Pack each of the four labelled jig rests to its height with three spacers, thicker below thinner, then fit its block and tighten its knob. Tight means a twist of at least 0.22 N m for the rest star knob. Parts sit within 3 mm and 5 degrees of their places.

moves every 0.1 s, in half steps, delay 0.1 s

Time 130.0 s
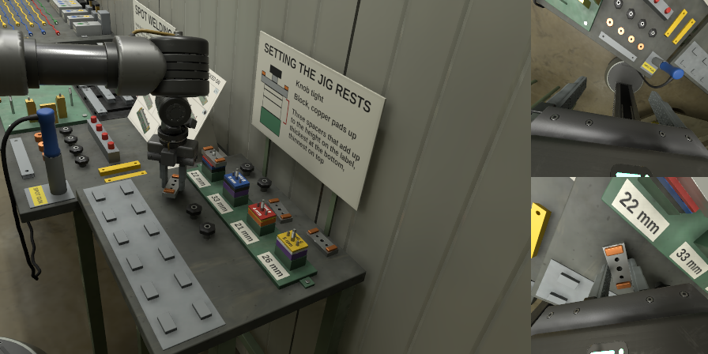C532 R457662489500600500600500492032e467566436 L339587522500600500579500439110e289511560

R569420492500458500500
R584432489500454500500
R590444490500452500500
R594448491500452500500e499460494
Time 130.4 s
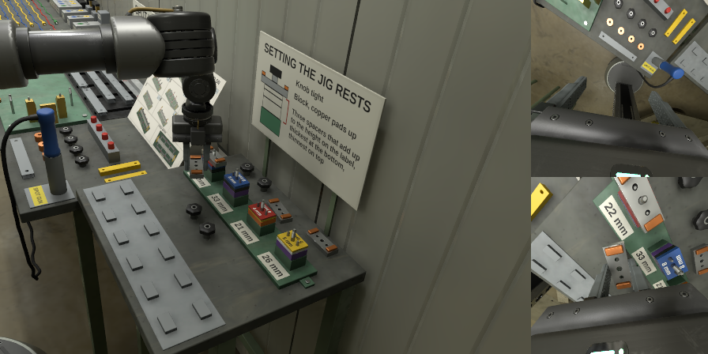C532 R477646487499600500595501531032e469556431 L339587522500600500579500439110e289511560

R594458491500454498500e495464505
R588470489500458498500e493478513
R561496492500474498500e495500515
R531516496500490498500e498510510
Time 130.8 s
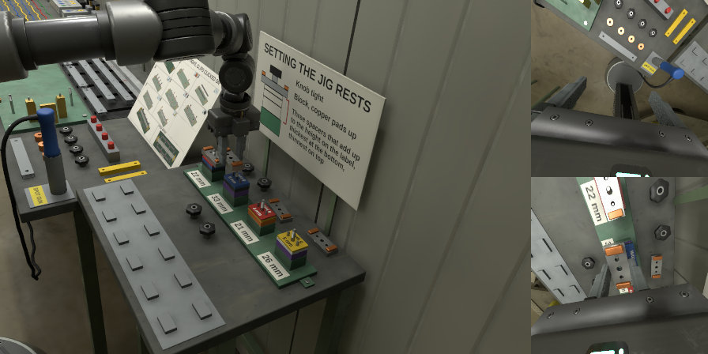C532 R492641485499600500585501552032e468551433 L339587522500600500579500439110e289511560

R513516498
R502504500
R498498500
hold
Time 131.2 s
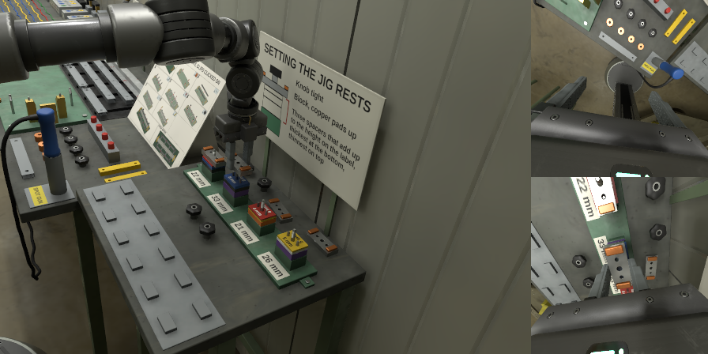C532 R494644485500600500584500553032e468553434 L339587522500600500579500439110e289511560

hold
hold
R500502500
R498504500
R498508500
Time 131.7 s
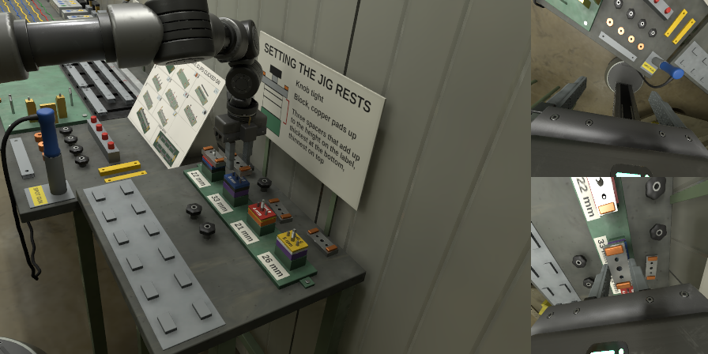C532 R494645485500600500585500553032e468553434 L339587522500600500579500439110e289511560

R500512500
R500518500
R500520500
R500518500
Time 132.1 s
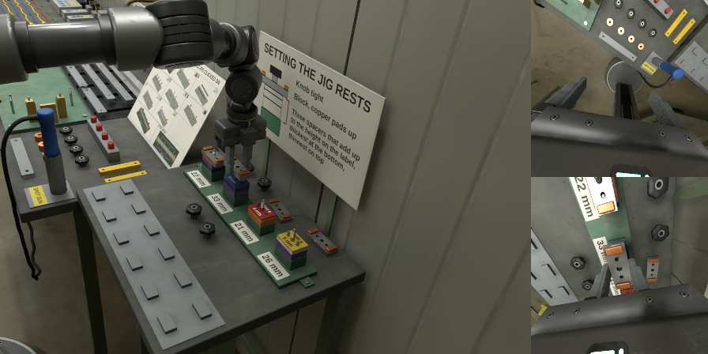C532 R494648485500600500585500553032e468556434 L339587522500600500579500439110e289511560

R498518500
R498514500
R498508500
hold
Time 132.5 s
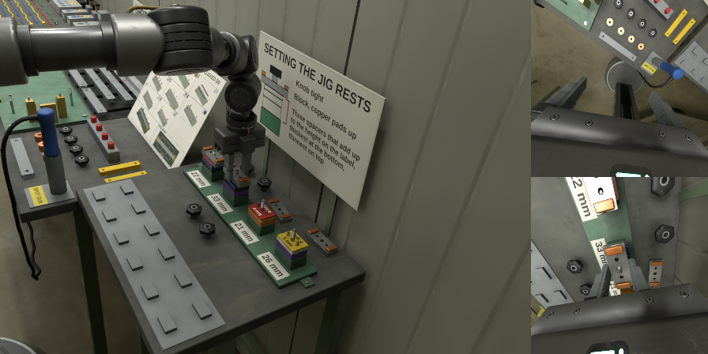C532 R494652485500600500585500553032e468558435 L339587522500600500579500439110e289511560

hold
R500500500500500500514
R500500500500500500510
hold
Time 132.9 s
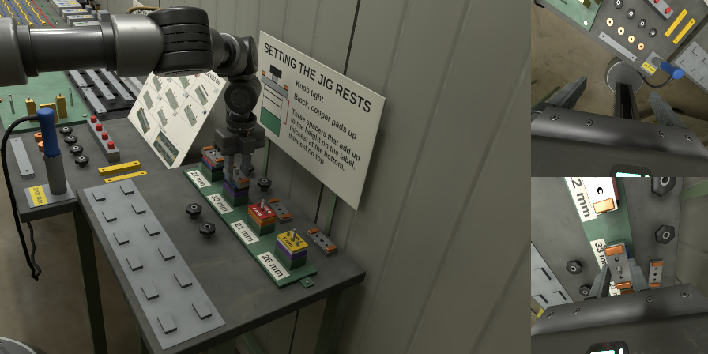C532 R494652485500600500585500553042e468558435 L339587522500600500579500439110e289511560

hold
R500496500
R500478500
R502456498500506500500
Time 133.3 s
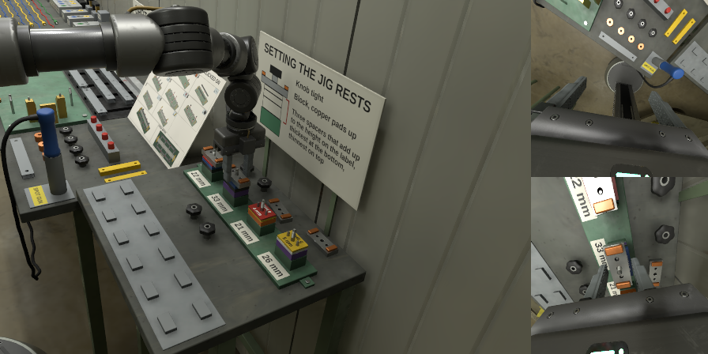C532 R494650485500600500585500553042e468557434 L339587522500600500579500439110e289511560

R512446492505538503500
R524448482513574505540
R540462473518598504540e518494430
R549480469520606502540
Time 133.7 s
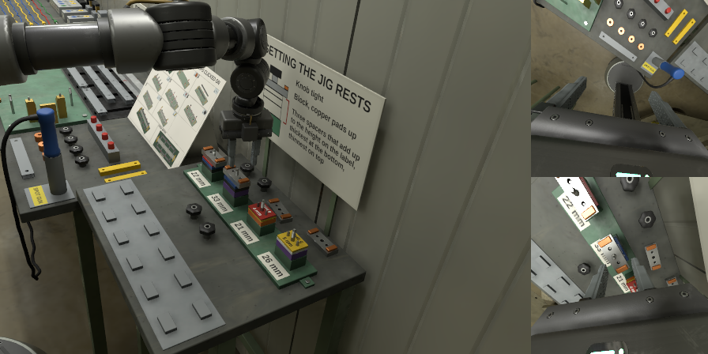C532 R499640482500600509600499507053e470554424 L338587522500600500579500439110e289511560

R555496468521608498537
R557510473520610492500
R551530480517612487500
R545546491515604487500e499536494
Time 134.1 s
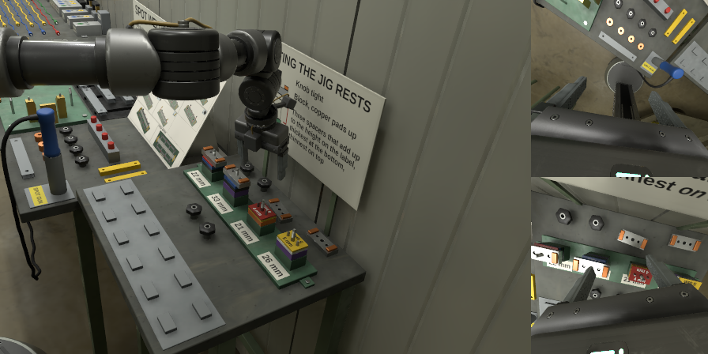C532 R511642476517597517572499430090e473560411 L339587522500600500579500439110e289511559

R536566501510572490500e500536522
R529580510503536495500e493544535
R520574510501514496500
R515556507
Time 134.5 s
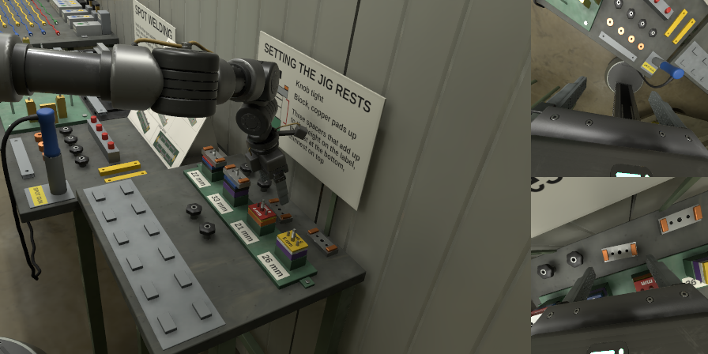C532 R518657477528595513542500409090e472569418 L339587522500600500579500439110e289511560

R508530502
hold
hold
hold
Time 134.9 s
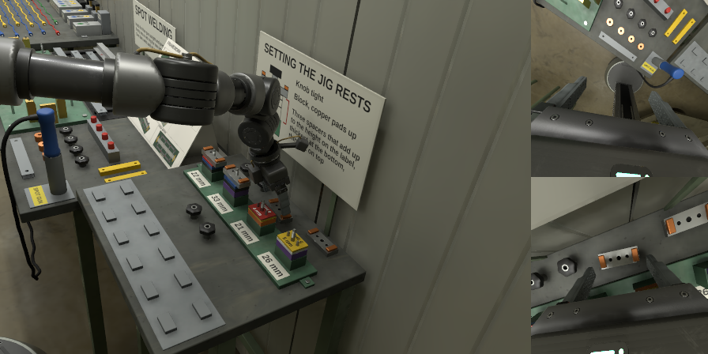C532 R519661477528595513542500409090e472572419 L339587522500600500579500439110e289511560

hold
hold
R507522504
R513542507
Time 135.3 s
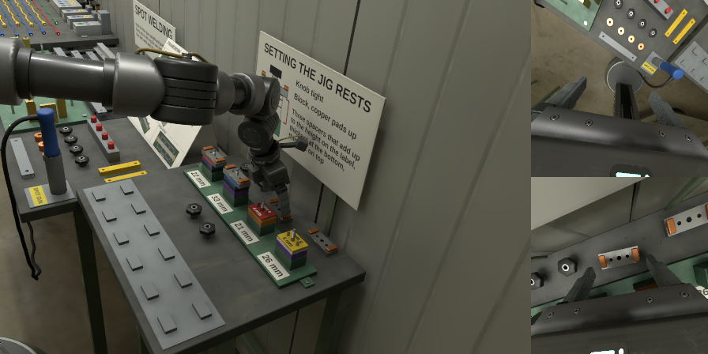C532 R520663478528595513542500409090e471573420 L339587522500600500579500439110e289511560

R511542506
R507528506
R504512501
hold
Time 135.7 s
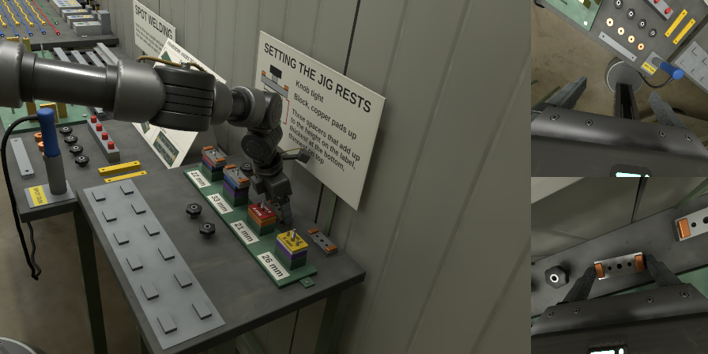C532 R521670479528595513542500409090e470577424 L339587522500600500579500439110e289511560

hold
R500500500500500500478
hold
hold
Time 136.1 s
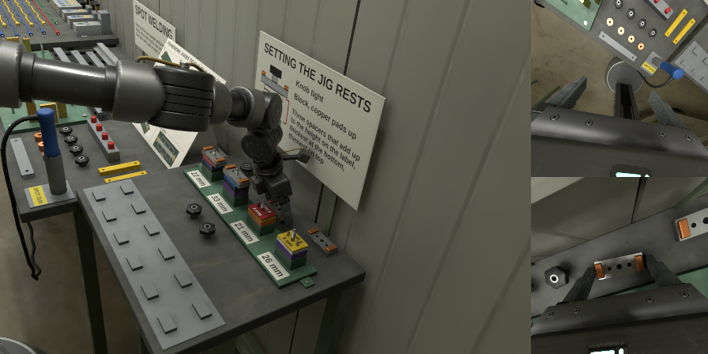C532 R521670479528595513542500409082e470578424 L339587522500600500579500439110e289511560

hold
hold
hold
R493480496
R487458493
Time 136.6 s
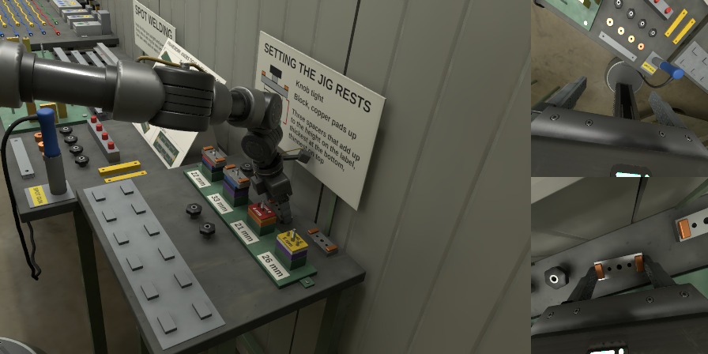C532 R521667478528595513542500409079e470577423 L339587522500600500579500439110e289511560

R480428490
R473408484500498500500e514442454
R468400475500492502500e512438443
R467410463500488502500e510448433
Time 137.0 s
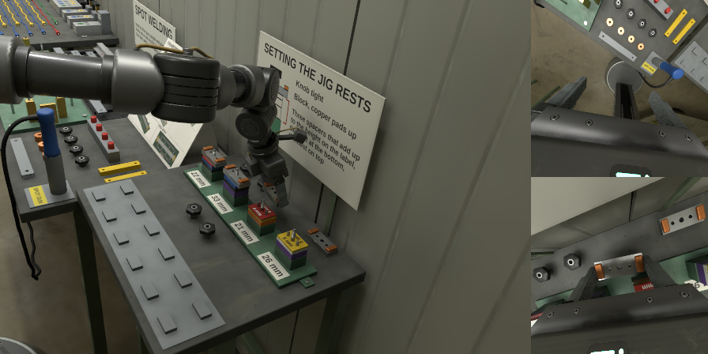C532 R516651475528595514545500411079e473565413 L339587522500600500579500439110e289511560

R470440439500486500500e503466413
R475472423500486500500
R483504435500490502500
R491520463
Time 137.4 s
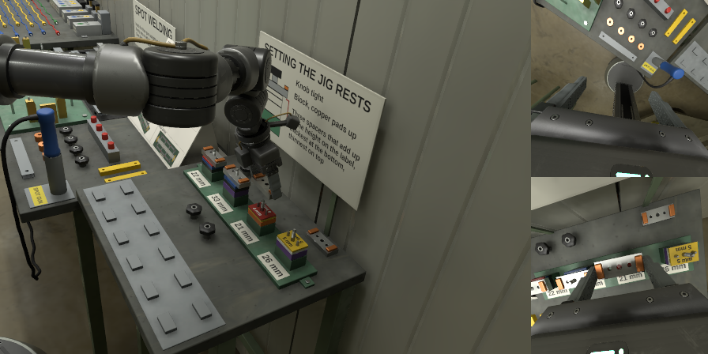C532 R510644460526595516553500415079e473562395 L339587522500600500579500439110e289511560

R496518489
R498506500
hold
hold
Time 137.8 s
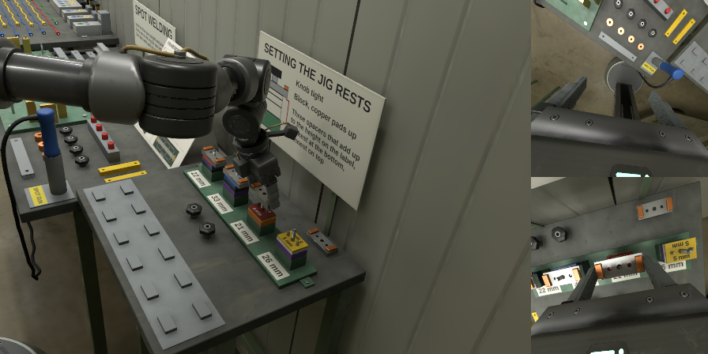C532 R510646460526595516553500415079e473563393 L339587522500600500579500439110e289511560

hold
hold
R500500500
R498504502
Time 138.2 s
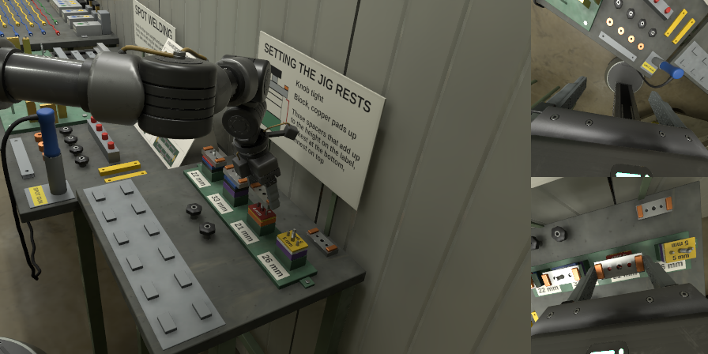C532 R510646460526595516553500415079e473563393 L339587522500600500579500439110e289511560

R498510502
R498512500
R500516498
R500518498
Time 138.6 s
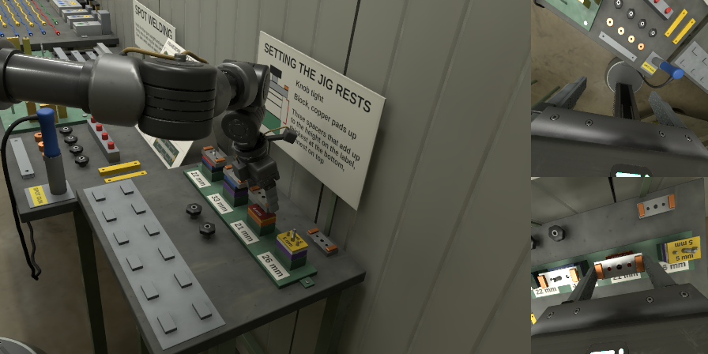C532 R510649460526595516553500415079e473564394 L339587522500600500579500439110e289511560

R500520500
R500518500500498498500
R498512500
R498508500500500500500
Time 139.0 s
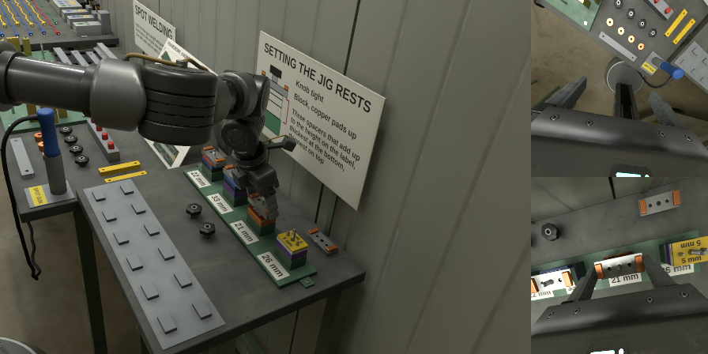C532 R510654460526595517554500416079e473566394 L339587522500600500579500439110e289511560

hold
hold
R500500500500500500514
R500500500500500500510
hold
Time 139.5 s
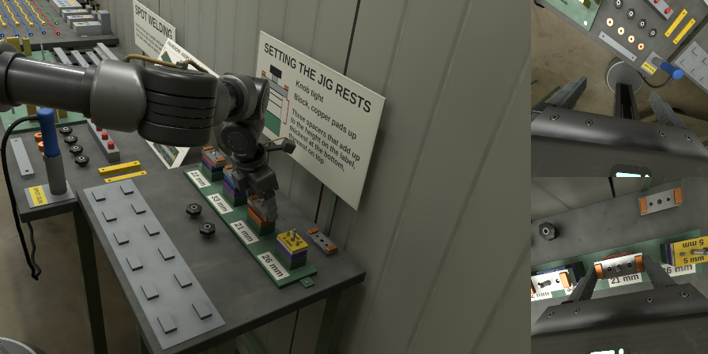C532 R510654460526595516554500416089e473567394 L339587522500600500579500439110e289511560

hold
R498496500
R493480496
R489458492
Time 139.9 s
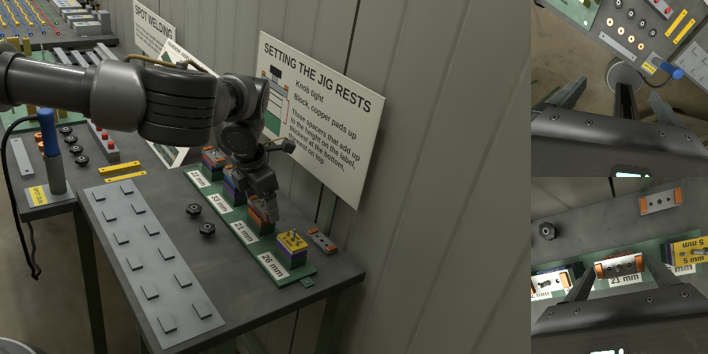C532 R509654460526595516554500416089e473566394 L339587522500600500579500439110e289511560

R491440486502500498500
R500436480503500496497e495470466 Le500500498
R535466470504500493500e495482466
R571504463506500489500
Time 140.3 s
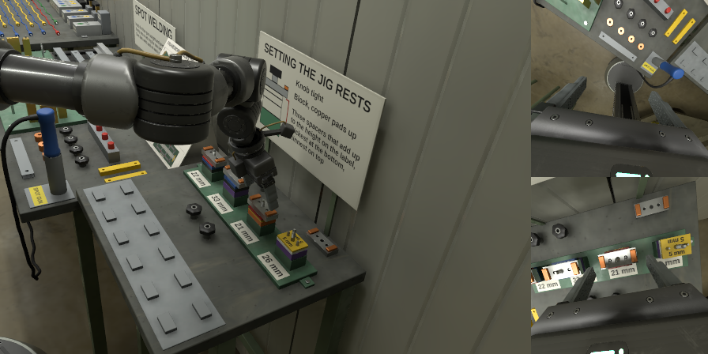C532 R509641456528594518554500416086e472561387 L338587522500600500579500439110e289511560

R591532463509500486500
R596548469509500484500
R592560478509500486500
R582566488509500486500
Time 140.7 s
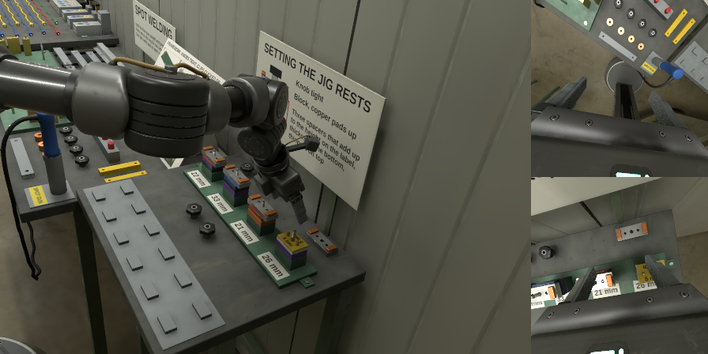C532 R529649449537590524554500416086e472567384 L339587522500600500579500439110e289511560

R557558499
R531546506
R513524509
R504508503
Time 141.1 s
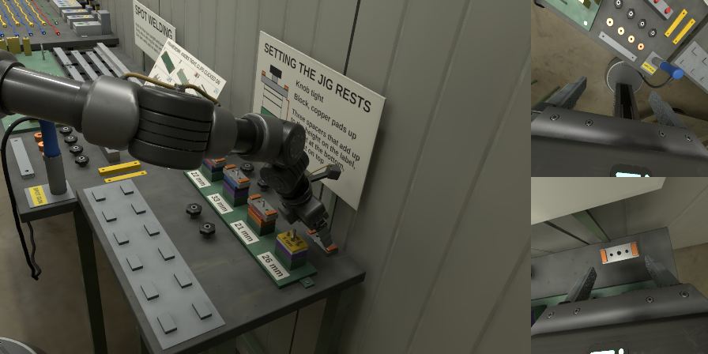C532 R540661449542587527554500416086e472573390 L339587522500600500579500439110e289511560

hold
hold
R509522506500498500500
R520542512e502524541
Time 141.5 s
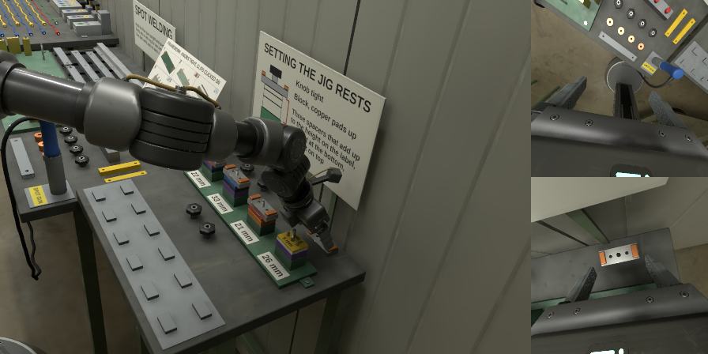C532 R540661449542587527554500416086e472575391 L338587522500600500579500439110e289511560

R518540512e500522539
R513524509e497514524
R505512503
hold
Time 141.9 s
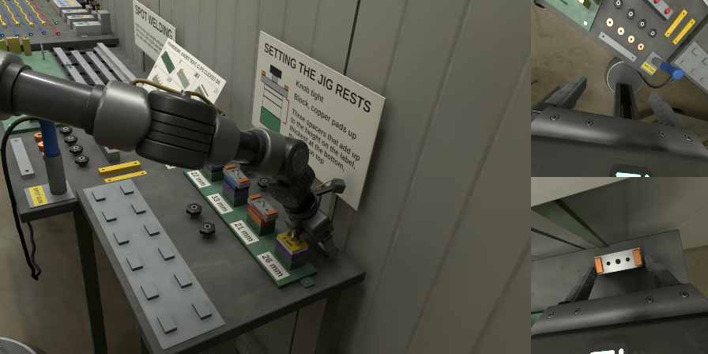C532 R544669451541587527555500416086e472578398 L339587522500600500579500439110e289511560

R498498500500500498500
R498498500500500498481
R500500500500500500500
hold
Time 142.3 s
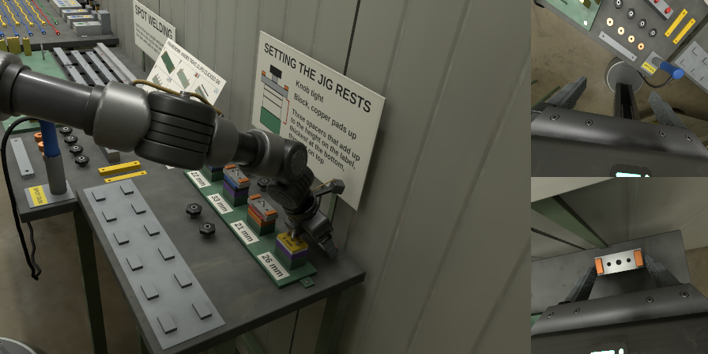C532 R544669451542587527555500416080e472578397 L339587522500600500579500439110e289511560

R500500500
hold
hold
R491482494
R482460488
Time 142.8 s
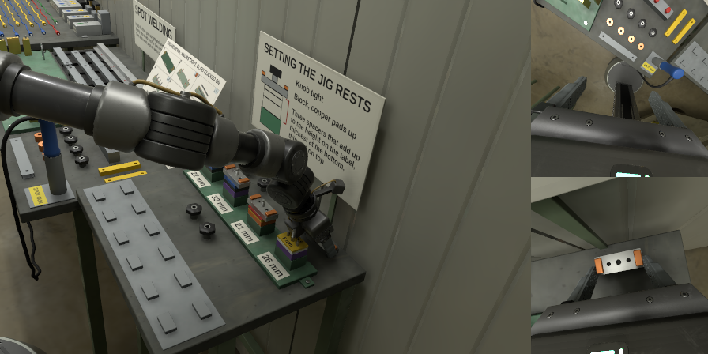C532 R543668451542587527555500416079e472577396 L339587522500600500579500439110e289511560

R469432481
R457410473
R451400468
R452408464
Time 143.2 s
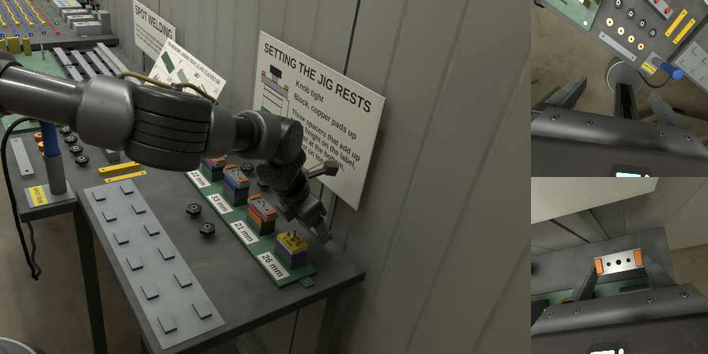C532 R533648444542587527555500416079e471568380 L339587522500600500579500439110e289511560

R450432453500502500500
R452458443
R466494456
R482518476
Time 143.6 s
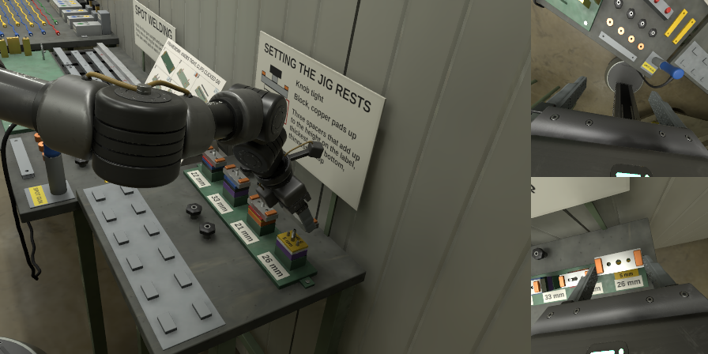C532 R525641435542587527554500416079e466565365 L339587522500600500579500439110e289511560

R494518491
hold
R500498502
hold
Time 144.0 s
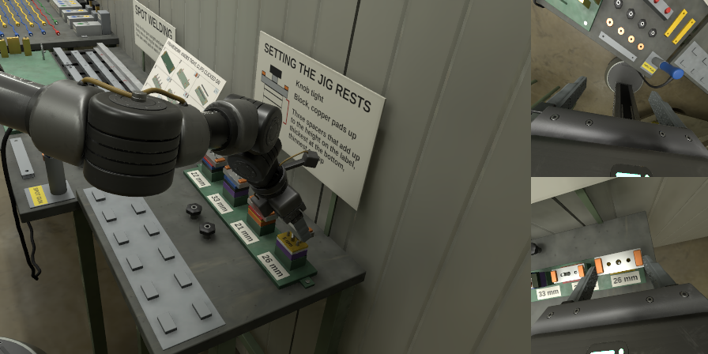C532 R525644434542587527554500416079e466565364 L339587522500600500579500439110e289511560

hold
hold
R500502500
R498506502
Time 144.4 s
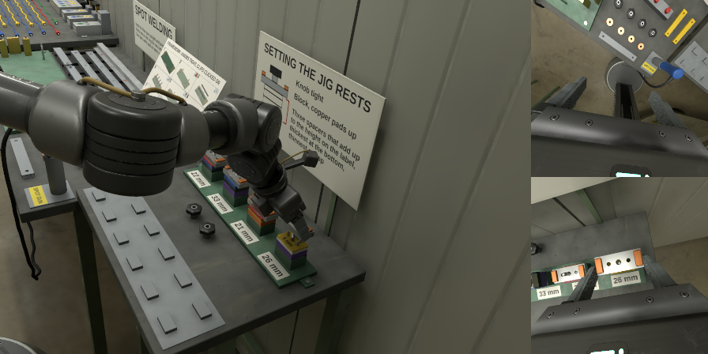C532 R525645434542587527554500416079e466565364 L339587522500600500579500439110e289511560

R498510500
R498512500
R498516500
R500520500
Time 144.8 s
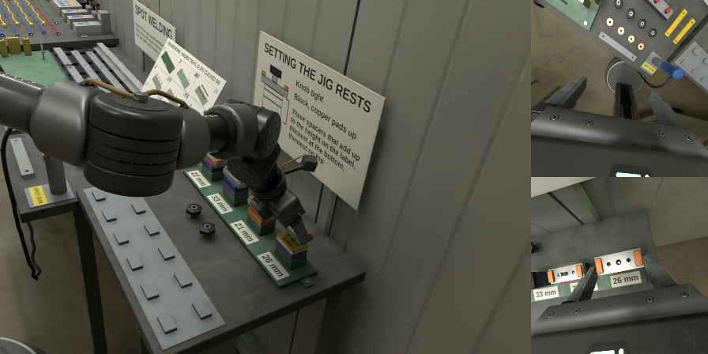C532 R524648434542587527554500416079e466566365 L339587522500600500579500439110e289511560

R500520500e505498507
R500518500
R500512500
R500508500
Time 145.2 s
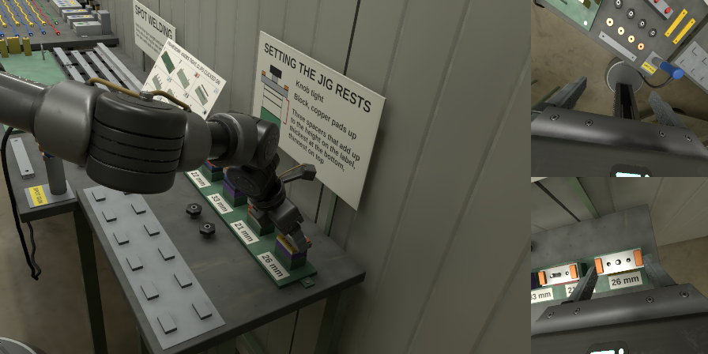C532 R524652433542587527554500416079e466566366 L339587522500600500579500439110e289511560

R500504500
hold
hold
R500500502500502500514
R500500502500502500510
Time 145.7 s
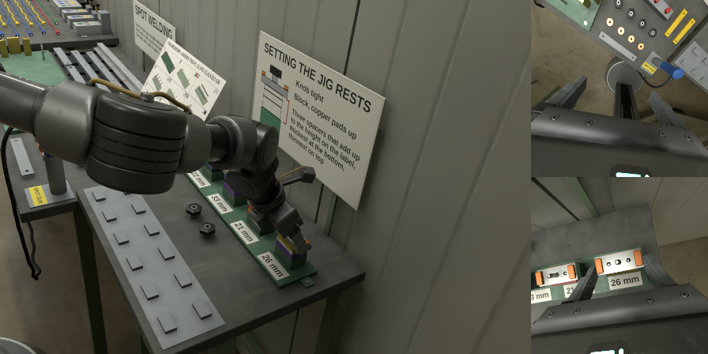C532 R524652433542587527554500416079e466566366 L339587522500600500579500439110e289511560

hold
hold
R495490495
R486474491
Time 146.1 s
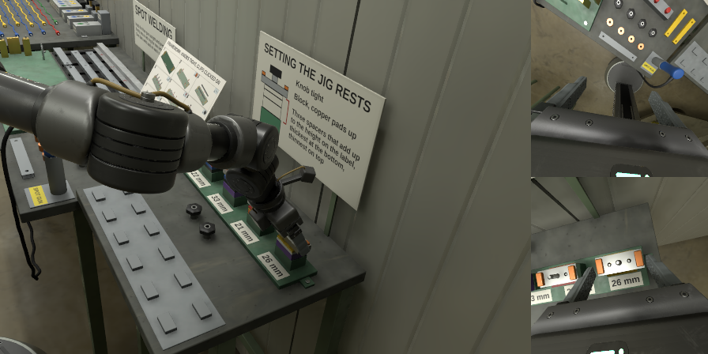C532 R524652433542587526553500415089e466566366 L339587522500600500579500439110e289511560

R474456497
R461444510500500502500
R457450542500498502460
R458470575499498504460
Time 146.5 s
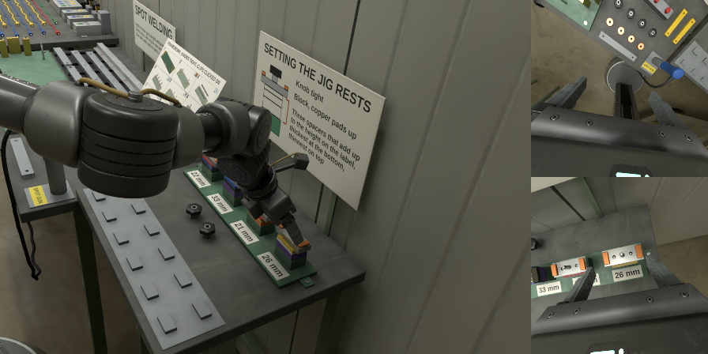C532 R518642435542587527553500415089e465564363 L339587522500600500579500439110e289511560

R462488596497500504460
R465496603497500504470
R465500601497500504500e527492597
R465500601497500504500e522488604
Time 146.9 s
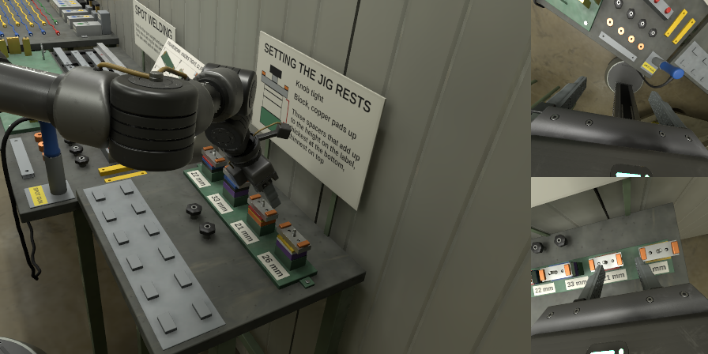C532 R509640456540588526554500416045e471563382 L339587522500600500579500439110e289511560

R465498601
R465498601498500502500
R465500601497500504500
R465500601
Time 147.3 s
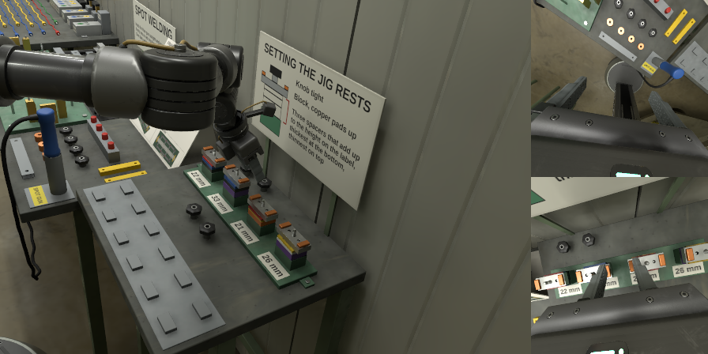C532 R502640478538589524554500416045e474562406 L339587522500600500579500439110e289511560

R465500601499500504500e491496606
R467502600e483492605
R471508600498498502500e476502607
R476520599498498502500e467514601
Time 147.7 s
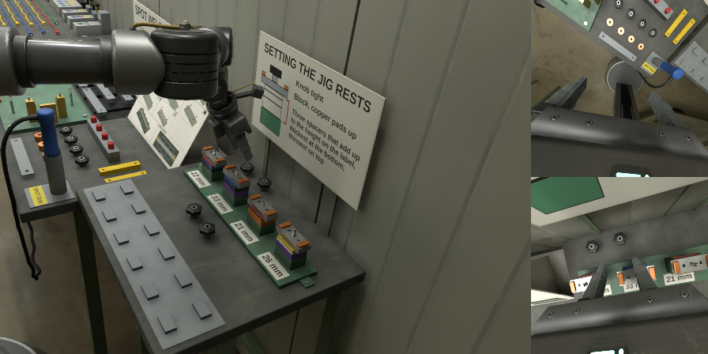C532 R495640500536591523554500416045e470561429 L339587522500600500579500439110e289511560

R491542584500500502500
R511570555500500502500
R522574531
R523560515
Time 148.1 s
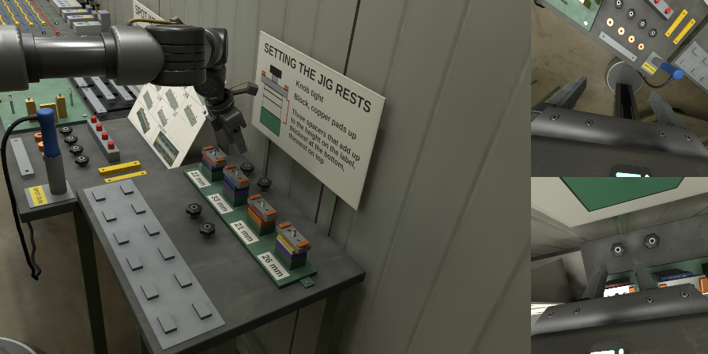C532 R494652516534592522554500416045e463570445 L338587522500600500579500439110e289511560

R515536507
R506514501
hold
hold
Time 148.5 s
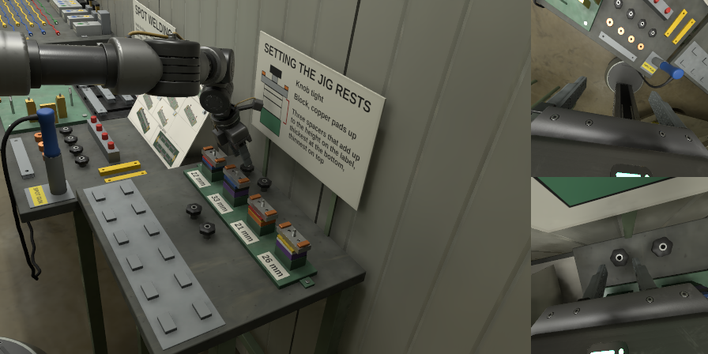C532 R497658518534591522554500416045e462573447 L339587522500600500579500439110e289511560

hold
R509522504
R517542508
R514540509
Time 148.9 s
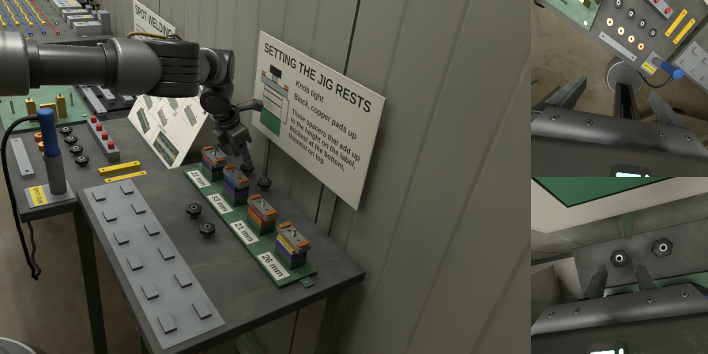C532 R498663519534591522554500416045e460576449 L339587522500600500579500439110e289511560

R509526506
R505512503
R502502498
hold
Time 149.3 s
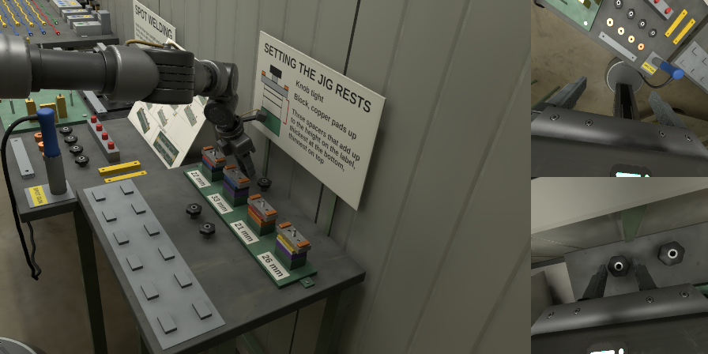C532 R500667520534591522554500416045e459579451 L339587522500600500579500439110e289511560

R500498500500500500478
hold
R500500500
hold
